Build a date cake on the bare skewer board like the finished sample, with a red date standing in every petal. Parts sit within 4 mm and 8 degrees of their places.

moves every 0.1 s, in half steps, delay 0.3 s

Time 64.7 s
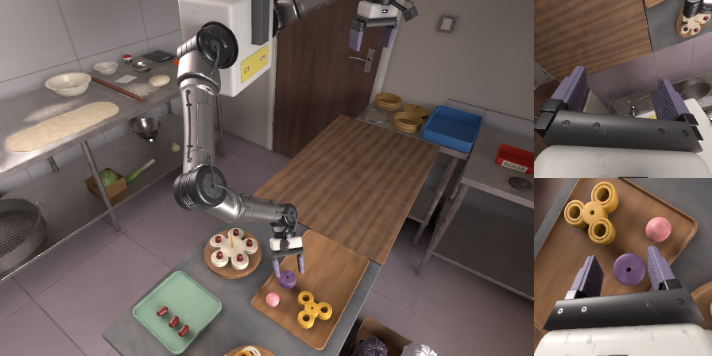C539 R521718396513572432402501483065e461631398 L572571483499600498408498461094e588538563

hold
hold
R498510499
R498522499
R499530502
R500532503
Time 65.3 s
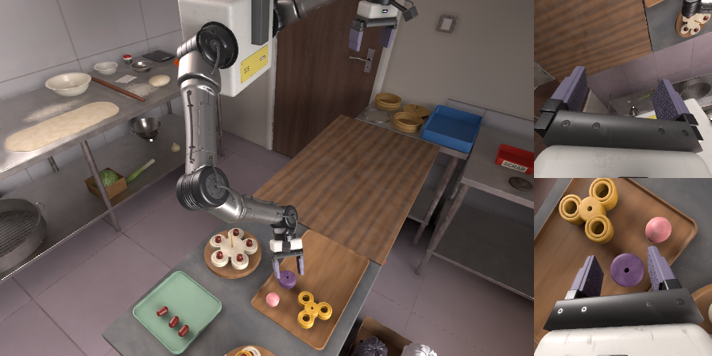C539 R521720396513572431402500482065e462632399 L572571483499600498408498461094e588538563

R499526502
R500518500
R500510500
hold
hold
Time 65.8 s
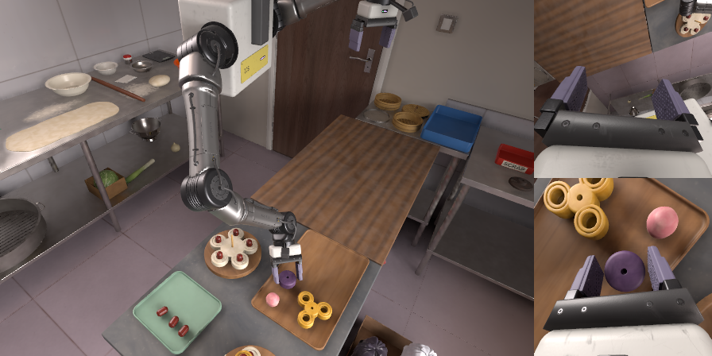C539 R521727396513572431402500482065e464636402 L572571483499600498408498461094e588538563

R500498500500500500497
hold
hold
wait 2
R500500500500500500497
hold
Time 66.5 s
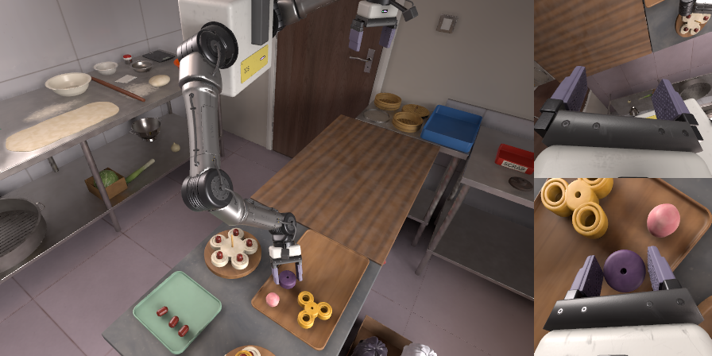C539 R521727396513572431402500482062e464636402 L572571483499600498408498461094e588538563

R500500500500500500497
hold
hold
R500500500500500500497
hold
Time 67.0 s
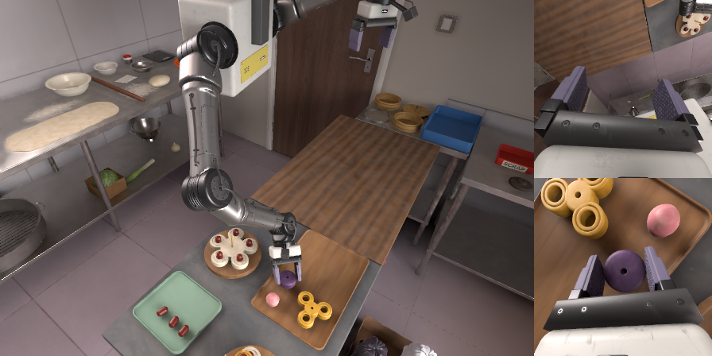C539 R521727396513572431402500482057e464636402 L572571483499600498408498461094e588538563

hold
R500500500500500500497
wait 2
R500486500500500500497e502488489
R498468499500498500500
R492444503500494500500
R480430511500490500500
R462426523500488500497
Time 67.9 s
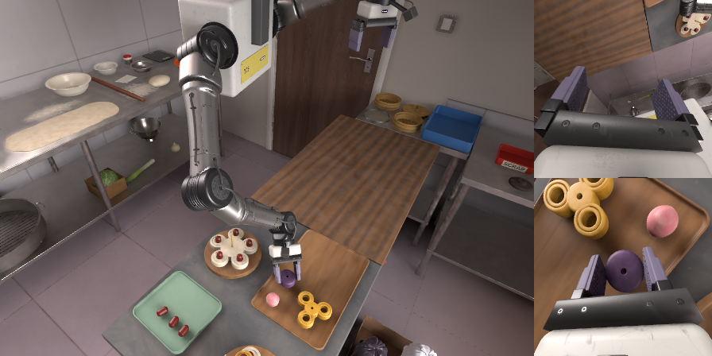C539 R521725397513572431402500482053e464635402 L572571483499600498408498461094e588538563

R444430534500488500500
R429440542500486500500
R424450545500484500500
R420458547500486500500
R416468549499486502497
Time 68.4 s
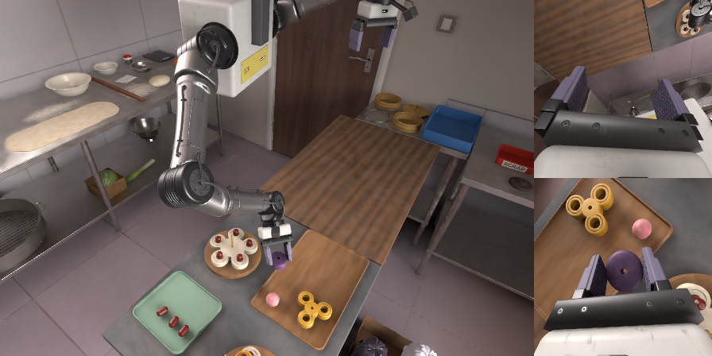C539 R509705404521572434404500471051e451622392 L572571483499600498408498461094e588539563

R413476552500486500500
R413482552500486500500e460484500
R423492547500488500500e470492504
R435502539500490500500
R452510528500492500500
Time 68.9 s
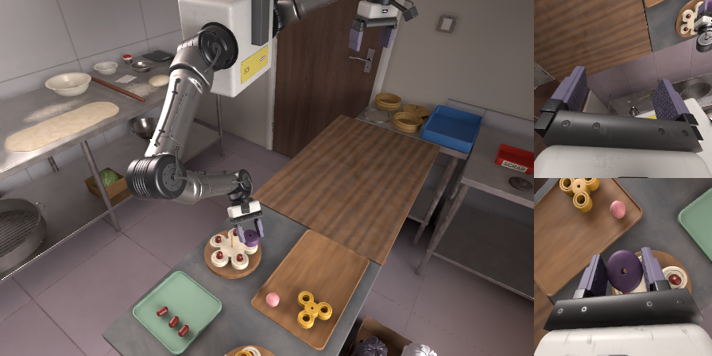C539 R487697417529572437409500458049e437615391 L572571483499600498408498461094e588539563

R473514516500494500497
R491512508
hold
hold
hold
